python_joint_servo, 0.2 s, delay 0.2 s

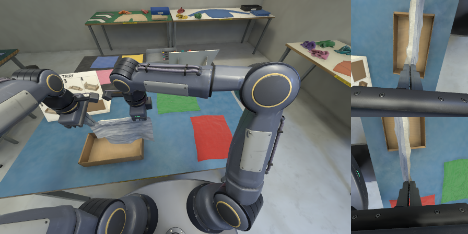R joints -28 35 35 85 -38 81 -21, 384 81 326, 17 1 -99, 99 0 17, 2. L joints -10 -4 -9 104 -21 71 -84, 384 291 322, 17 -1 -99, -99 0 -17, 2. Torso joints 508. Base. Camera 47 -8 735, 62 -8 -78, -13 -99 0
right.servo_j([-0.491, 0.606, 0.608, 1.482, -0.656, 1.419, -0.364])
right.gripper.move(0.002)
left.servo_j([-0.183, -0.065, -0.155, 1.823, -0.375, 1.233, -1.475])
left.gripper.move(0.002)
torso.move(0.508)
base.move(0.000, 0.000, 0.000)

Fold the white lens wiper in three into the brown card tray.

right.servo_j([-0.615, 0.724, 0.587, 1.353, -0.683, 1.459, -0.294])
right.gripper.move(0.000)
left.servo_j([-0.109, -0.091, -0.246, 1.786, -0.358, 1.234, -1.654])
left.gripper.move(0.000)
